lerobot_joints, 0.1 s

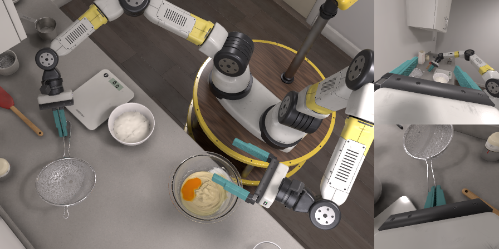R joints -113 -63 -121 74 -11 57 92, 685 -381 18, 38 64 -67, 86 -51 0, 3. L joints 31 2 1 117 72 95 49, 481 130 384, 27 -96 -7, -96 -26 -11, 110. Camera 874 246 1308, -37 -25 -89, -71 69 10
{"right_j1.pos": -113.2, "right_j2.pos": -63.2, "right_j3.pos": -121.0, "right_j4.pos": 73.7, "right_j5.pos": -11.2, "right_j6.pos": 57.3, "right_j7.pos": 92.5, "right_grip.pos": 3, "left_j1.pos": 30.7, "left_j2.pos": 2.5, "left_j3.pos": 0.6, "left_j4.pos": 117.1, "left_j5.pos": 71.9, "left_j6.pos": 95.4, "left_j7.pos": 49.2, "left_grip.pos": 100}

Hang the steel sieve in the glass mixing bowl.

{"right_j1.pos": -113.6, "right_j2.pos": -62.1, "right_j3.pos": -121.0, "right_j4.pos": 73.5, "right_j5.pos": -11.1, "right_j6.pos": 58.6, "right_j7.pos": 93.3, "right_grip.pos": 0, "left_j1.pos": 30.7, "left_j2.pos": 2.5, "left_j3.pos": 0.6, "left_j4.pos": 117.1, "left_j5.pos": 71.9, "left_j6.pos": 95.4, "left_j7.pos": 49.2, "left_grip.pos": 100}
